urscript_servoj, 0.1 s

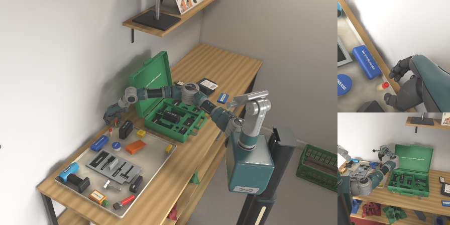R joints 95 51 -102 60 93 -48 8, 715 -366 115, 0 1 -100, 100 6 0, 32, tips 14 24 124, 24 70 125, 6 71 125, -10 40 66, -21 39 60. Torso joints 623. Base. Camera 384 950 1284, 1 -78 -62, -100 -7 7
servoj([1.6584, 0.8836, -1.7760, 1.0525, 1.6150, -0.8357, 0.1330])
rq_move(171)
set_thumb([0.014, 0.024, 0.124])
set_index([0.024, 0.070, 0.125])
set_middle([0.006, 0.071, 0.125])
set_ring([-0.010, 0.040, 0.066])
set_little([-0.021, 0.039, 0.060])
set_torso([0.623])
set_base([0.000, 0.000, 0.0000])

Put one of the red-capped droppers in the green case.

servoj([1.6200, 0.8166, -1.7421, 0.9085, 1.6581, -0.8300, 0.0415])
rq_move(170)
set_thumb([0.015, 0.023, 0.124])
set_little([-0.021, 0.040, 0.060])
set_base([0.000, 0.000, -0.0001])
